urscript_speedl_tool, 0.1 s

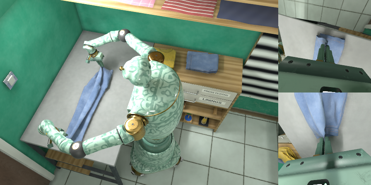R -333 1417 1171, 32 94 -10, -91 33 25, 5. L -508 1426 533, 34 94 -8, -90 35 26, 4. Base. Camera 1501, -2 84 54, 100 2 0

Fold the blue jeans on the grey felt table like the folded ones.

speedl(in_tool([0.000, 0.066, 0.046, 0.20, -0.02, -0.03]), a=5) # right
rq_move(255) # right
speedl(in_tool([0.000, 0.081, 0.045, 0.19, 0.01, 0.00]), a=5) # left
rq_move(255) # left
set_base([0.000, 0.000, 0.00])
